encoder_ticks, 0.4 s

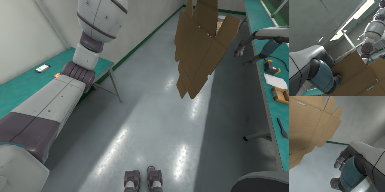R joints 25 128 -22 120 134 -13 -18, 595 -474 1172, 17 6 -98, 94 30 18, 33, tips 21 32 153, 30 84 155, 5 85 155. L joints 88 12 -34 99 93 -62 -19, 658 -191 1389, 4 -71 -71, -3 71 -71, 0, tips 25 -49 148, 35 -67 156, 6 -66 153. Torso joints 489. Base. Head 0 55. Camera 179 -2 1444, 57 0 -82, 0 -100 0
2334,3501,1800,3412,3569,1905,1846,33,21,32,153,30,84,155,5,85,155,3051,2190,1665,3169,3105,1344,1834,0,25,-49,148,35,-67,156,6,-66,153,489,0,0,2048,2048,2674

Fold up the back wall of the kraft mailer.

2331,3504,1803,3413,3569,1906,1848,33,21,31,153,29,85,155,5,85,154,3050,2191,1667,3169,3107,1344,1831,0,28,-61,144,32,-59,154,7,-62,151,489,27,12,2137,2048,2673
